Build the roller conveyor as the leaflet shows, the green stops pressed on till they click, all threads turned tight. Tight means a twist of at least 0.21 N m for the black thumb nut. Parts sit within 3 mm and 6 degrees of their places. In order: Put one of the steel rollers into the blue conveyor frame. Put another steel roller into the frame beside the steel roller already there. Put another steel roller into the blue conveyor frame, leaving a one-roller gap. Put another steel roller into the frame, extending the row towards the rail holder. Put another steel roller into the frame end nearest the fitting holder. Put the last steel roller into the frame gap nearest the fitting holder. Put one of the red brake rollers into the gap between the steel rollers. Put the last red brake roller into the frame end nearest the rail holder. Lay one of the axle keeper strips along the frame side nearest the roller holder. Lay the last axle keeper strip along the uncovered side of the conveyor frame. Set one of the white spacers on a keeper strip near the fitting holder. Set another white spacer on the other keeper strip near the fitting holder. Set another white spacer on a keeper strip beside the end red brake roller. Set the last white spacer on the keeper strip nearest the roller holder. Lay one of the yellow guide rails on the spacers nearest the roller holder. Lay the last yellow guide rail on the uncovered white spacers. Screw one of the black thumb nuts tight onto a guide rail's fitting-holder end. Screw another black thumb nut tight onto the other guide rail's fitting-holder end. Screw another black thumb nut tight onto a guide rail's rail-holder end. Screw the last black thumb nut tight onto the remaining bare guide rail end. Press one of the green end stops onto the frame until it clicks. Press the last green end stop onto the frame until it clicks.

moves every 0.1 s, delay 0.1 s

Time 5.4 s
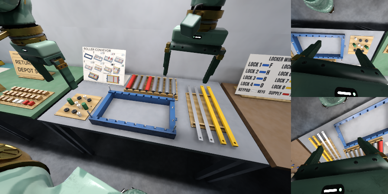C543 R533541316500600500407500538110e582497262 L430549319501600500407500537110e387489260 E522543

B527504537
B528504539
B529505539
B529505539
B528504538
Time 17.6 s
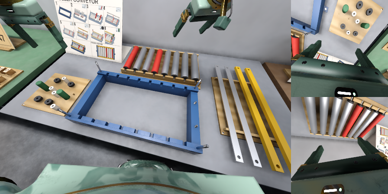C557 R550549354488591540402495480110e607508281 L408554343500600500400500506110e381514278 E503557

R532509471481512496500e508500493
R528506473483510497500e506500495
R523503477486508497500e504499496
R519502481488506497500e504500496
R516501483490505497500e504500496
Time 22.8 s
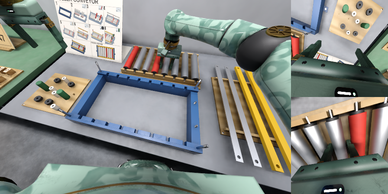C557 R532596362500600500403500524044e570533302 L408554343500600500400500506110e381514277 E503557

R501500499500500500460
R501500500500500500460
R500499500500500500463
hold
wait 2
R500495499
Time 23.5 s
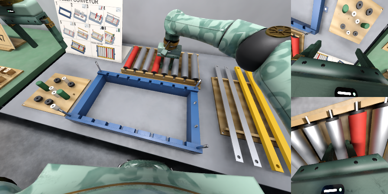C557 R532596362500600500403500524037e570533302 L408554343500600500400500506110e381514277 E503557

R500489499
R500480500
R500473499 L500499499
R498463496
R492458491
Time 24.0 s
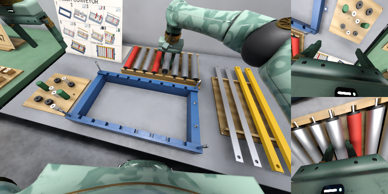C557 R532585361499600499403500524037e570527301 L408554343500600500400500506110e381514277 E503557

R481469479
R471484467
R466494461e502482496
R465497460
R465498459
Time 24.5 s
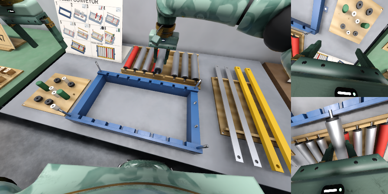C557 R517577345500600500403500524037e571517299 L408554343500600500400500506110e381514278 E503557

R465499460
R465499459500499500500
R464498459
R464499459
R465499459
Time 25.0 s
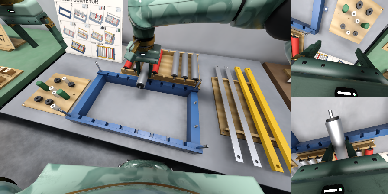C557 R498577324500600500403500523037e563511298 L408554343500600500400500506110e381514278 E503557

R465499459
R465498460
R465498460
R466499461
R472504467
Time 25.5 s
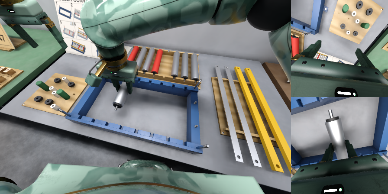C557 R478577302500600499403501523037e548506295 L408554343500600500400500506110e381514278 E503557

R478509474
R487511484
R495509494
R499505498
hold
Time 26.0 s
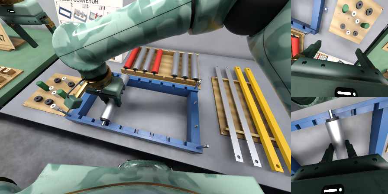C557 R472582295500600499403500523037e541508294 L408554343500600500400500506110e381514278 E503557

R501499500501500500500
hold
hold
R500498499
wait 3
R501499501
R501500502500500500500
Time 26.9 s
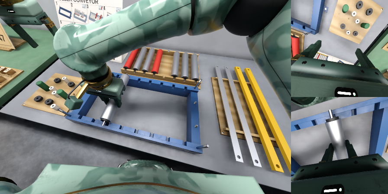C557 R472582295500600500403500523037e541508294 L408554343500600500400500506110e381514278 E503557

R501501503
R501502504499501501500
R501502503
R501502502
R500503500
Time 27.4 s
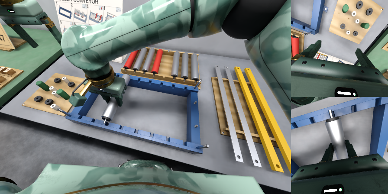C557 R472584297499600498403500524037e542510295 L408554343500600500400500506110e381514277 E503557

R500504499
R500504499
R500504500501500499500
R500504500
R500504499502500500500
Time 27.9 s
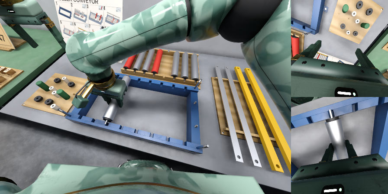C557 R472587297500600498403500524037e541512296 L408554343500600500400500506110e381514278 E503557

R501503499
R501503500
R500504500
R500504499501500500500
R500504499
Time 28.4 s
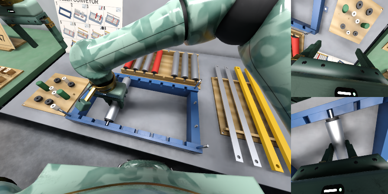C557 R472590297500600500403500524038e540513296 L408554343500600500400500506110e381514278 E503557

R500504499502500499500
R500503500501500499510
R500501500500500500506
hold
hold
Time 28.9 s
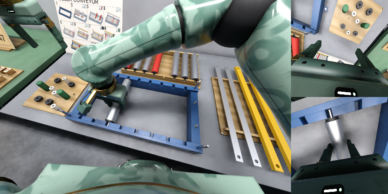C557 R472592297500600501403500524043e540514296 L408554343500600500400500506110e381514278 E503557

hold
hold
R500493499
R501485499
R502474500
R505465503
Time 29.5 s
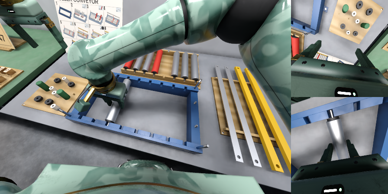C557 R473587297500600501403500524043e540512296 L408554343500600500400500506110e381514278 E503557

R521471515
R538483527
R547493533
R549498534
R549500534
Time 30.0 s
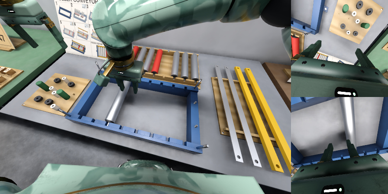C557 R489577309500600501403499524043e555506296 L408554343500600500400500506110e381514277 E503557

R549501534
R550501535e540513500
R549501535
R550501535
R549500534500499499500
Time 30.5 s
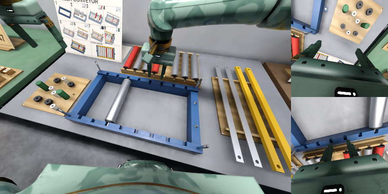C557 R516577328499600500403499524043e578511296 L408554343500600500400500506110e381514277 E503557

R549500534
R547502535
R539507534
R527510530
R515510521
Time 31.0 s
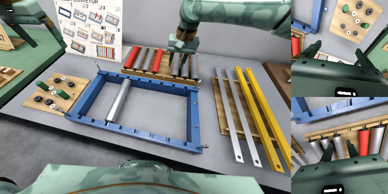C557 R542580348500600500403500523043e590519295 L408554343500600500400500506110e381514277 E503557

R506508513
R501504506
R500501502
hold
hold
hold
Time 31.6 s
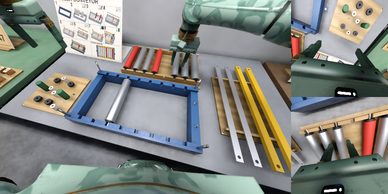C557 R543582352500600500403500523043e588522296 L408554343500600500400500506110e381514277 E503557

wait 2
R500504502
R501510505
R502516508500501500500
R502518510
R502519509
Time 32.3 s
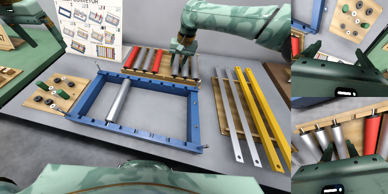C557 R544589355500600500403500524043e586526297 L408554343500600500400500506110e381514277 E503557

R502518508
R502514507500500500500
R501511505
R500505502
R500501500
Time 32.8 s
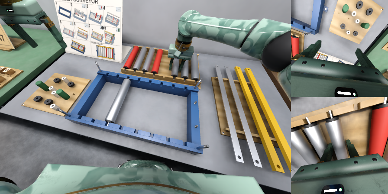C557 R545596358500600500403500524043e583531299 L408554343500600500400500506110e381514277 E503557

hold
R500499500500500500460
R500499500500500500460
R500499499500500500463
hold
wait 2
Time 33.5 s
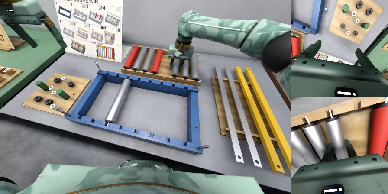C557 R545596359500600500403500524037e583531299 L408554343500600500400500506110e381514277 E503557

R499495499
R499489500
R500480500501500501500
R499473499
R498464496
R493458491
